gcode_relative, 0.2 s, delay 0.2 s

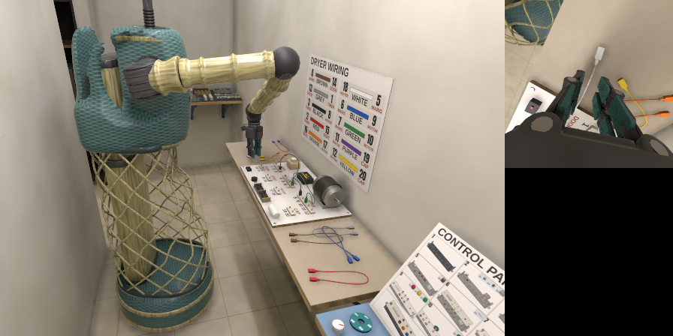R 503 144 900, 4 -6 -100, 82 57 0, 26. Base. Camera 441 -1426 1589, 3 89 -45, 100 -2 3

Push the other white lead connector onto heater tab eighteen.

G91 G1 X-4.6 Y8.6 Z-9.6 A0.1 B-0.4 C1.1 S26.1
